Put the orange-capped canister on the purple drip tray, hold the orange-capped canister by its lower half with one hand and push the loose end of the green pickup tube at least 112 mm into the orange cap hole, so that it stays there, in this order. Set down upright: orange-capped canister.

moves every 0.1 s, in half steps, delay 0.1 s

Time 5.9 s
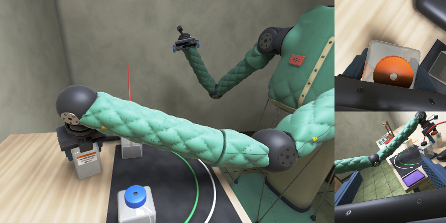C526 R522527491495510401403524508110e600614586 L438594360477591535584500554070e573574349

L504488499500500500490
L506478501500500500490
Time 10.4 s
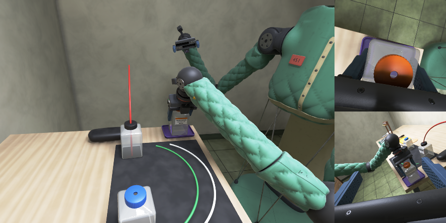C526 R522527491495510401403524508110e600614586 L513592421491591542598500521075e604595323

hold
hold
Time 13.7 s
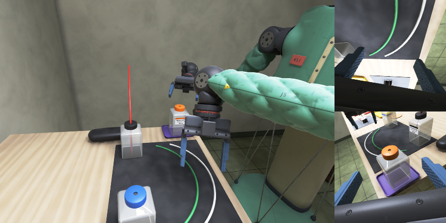C526 R518573436479534408402500522110e596625566 L523584339495591458599500488092e618526276

R504494503 L499498504
hold
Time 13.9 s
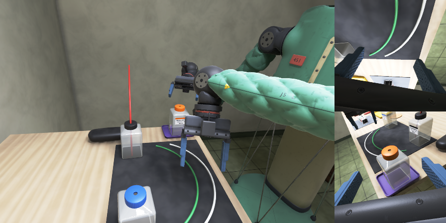C526 R518572436479534408402500522110e596625566 L523584339495591458599500488092e618526276

hold
R502496500
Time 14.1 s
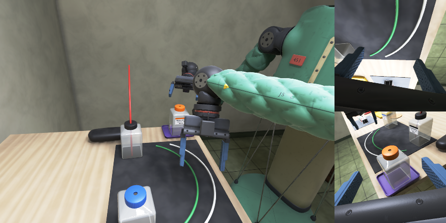C526 R518572436479534408402500522110e596625566 L523584339495591458599500488092e618526276

hold
L504504501500500500460
L504514501500500500460
L502532498500500500460
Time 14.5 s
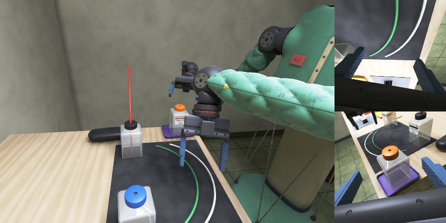C526 R518572436479534408402500522110e596625566 L523585339495591458599500488073e618527276

L502550498500500500460
L504562501500500502474e494532509
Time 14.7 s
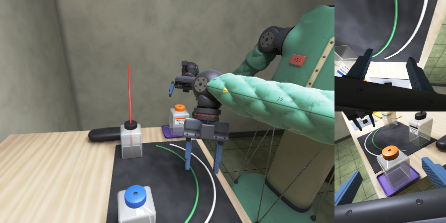C526 R518572436479534408402500522110e596625566 L523591339495591458599500488052e618530277

L504564501e494530509
L504554501e494524507
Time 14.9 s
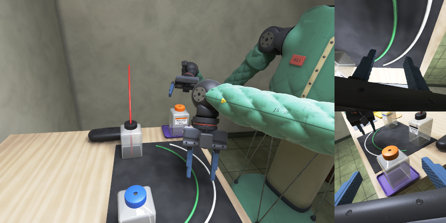C526 R518572436479534408402500522110e596625566 L523598339495591458599500488026e618533277

L502540500500500500500
L502524500
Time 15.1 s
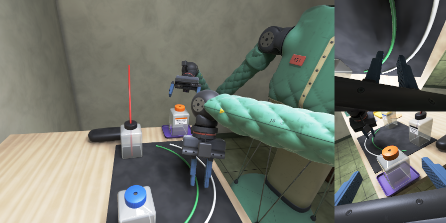C526 R518572436479534408402500522110e595625566 L524602339495591458599500488026e618535277

L502512500
L502504498
